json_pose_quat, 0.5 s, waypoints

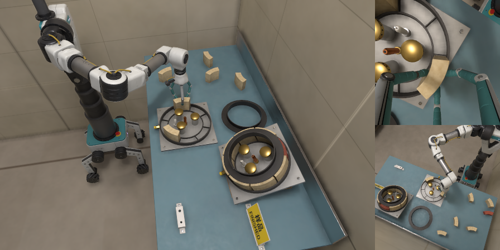R 572 -271 78, -1 0 -100, 5 100 0, 36, tips 0 -28 199, 19 11 199, -20 11 198. Base. Camera 465 -1252 1086, 8 62 -78, 98 -18 -4
{"arm": {"position": [0.572, -0.271, 0.078], "rotation": [0.007, -0.027, -1.000, 0.001], "gripper": 0.036, "thumb": [0.000, -0.028, 0.199], "index": [0.019, 0.011, 0.199], "middle": [-0.020, 0.011, 0.198]}, "base": [0.000, 0.000, 0.000]}

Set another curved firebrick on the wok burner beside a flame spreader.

{"arm": {"position": [0.573, -0.270, 0.069], "rotation": [0.006, -0.027, -1.000, 0.001], "gripper": 0.021, "thumb": [0.000, -0.001, 0.191], "index": [-0.001, -0.012, 0.189], "middle": [-0.003, -0.007, 0.190]}}
